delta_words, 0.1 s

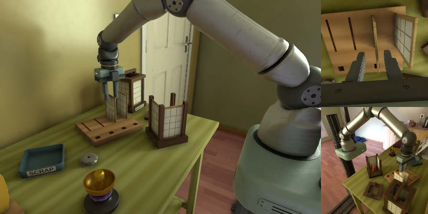R -194 305 791, 0 100 0, 74 0 67, 32. Base. Camera 442, 2 40 92, 100 -4 0

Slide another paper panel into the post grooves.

R down 16 tipaway 0 B500500500
